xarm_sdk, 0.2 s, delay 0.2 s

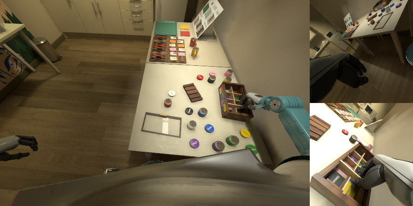R 382 -573 63, 2 0 -100, 93 -35 2, 0, tips 15 38 124, 24 53 125, 7 52 125. L 285 480 141, 0 0 -100, -76 64 0, 12, tips 15 -33 124, 24 -60 125, 6 -61 125. Base. Head -9 57. Camera 130 -11 620, 53 -8 -84, -16 -99 0
right.set_servo_cartesian([381.5, -573.1, 62.6, 178.7, -0.2, 69.2])
right.set_gripper_position(0)
right.move_thumb(15.1, 38.3, 124.2)
right.move_index(23.9, 52.7, 125.2)
right.move_middle(7.0, 52.5, 125.4)
left.set_servo_cartesian([284.9, 479.6, 140.6, 179.9, 0.0, -130.1])
left.set_gripper_position(108)
left.move_thumb(15.0, -33.3, 124.1)
left.move_index(24.0, -60.3, 124.9)
left.move_middle(6.2, -60.8, 125.1)
base.move(0.0, 0.0, 0.0)
head.move(-9.0, 57.3)

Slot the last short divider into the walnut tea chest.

right.set_servo_cartesian([381.0, -573.0, 60.3, 176.9, 2.1, 69.2])
right.move_thumb(15.9, 50.7, 119.6)
right.move_index(22.7, 47.8, 123.4)
right.move_middle(6.2, 46.4, 122.4)
left.set_servo_cartesian([284.8, 479.6, 140.6, 179.9, 0.0, -130.1])
left.move_thumb(15.0, -32.5, 124.1)
base.move(-0.1, 0.0, 0.0)
